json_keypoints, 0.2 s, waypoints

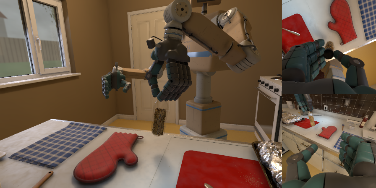R 654 -15 1083, 31 90 -29, 95 -30 8, 79, tips 0 -54 180, 43 51 184, 14 51 184, -14 51 184, -43 51 184. L 598 427 1135, 22 -2 -98, 38 -92 10, 27, tips 0 28 178, 43 -25 183, 14 -25 183, -14 -25 183, -43 -25 183. Camera 889 921 1259, -38 -90 -22, -92 40 -5
{"right": {"points": [616.6, -123.8, 1117.9, 606.9, -0.4, 1078.9, 700.9, -30.1, 1086.7], "thumb": [0.0, -54.0, 180.1], "index": [42.7, 50.8, 183.5], "middle": [14.2, 50.8, 183.5], "ring": [-14.2, 50.8, 183.5], "little": [-42.7, 50.8, 183.5]}, "left": {"points": [571.6, 428.5, 1252.4, 606.6, 405.2, 1137.6, 588.7, 448.1, 1132.9], "thumb": [0.0, 27.7, 178.5], "index": [42.7, -24.8, 182.7], "middle": [14.2, -24.9, 182.7], "ring": [-14.2, -24.8, 182.7], "little": [-42.7, -24.8, 182.7]}}

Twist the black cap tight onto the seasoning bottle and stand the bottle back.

{"right": {"points": [616.7, -124.5, 1117.7, 606.5, -0.9, 1078.7, 701.7, -31.1, 1086.6], "thumb": [0.0, -54.9, 180.0], "index": [42.7, 51.2, 183.6], "middle": [14.2, 51.2, 183.6], "ring": [-14.2, 51.2, 183.6], "little": [-42.7, 51.2, 183.6]}, "left": {"points": [563.7, 468.6, 1248.9, 592.3, 461.2, 1131.5, 577.1, 489.4, 1130.3], "thumb": [0.0, 8.5, 171.0], "index": [42.7, -17.0, 180.8], "middle": [14.2, -16.4, 180.1], "ring": [-14.2, -17.0, 180.8], "little": [-42.7, -17.0, 180.8]}}
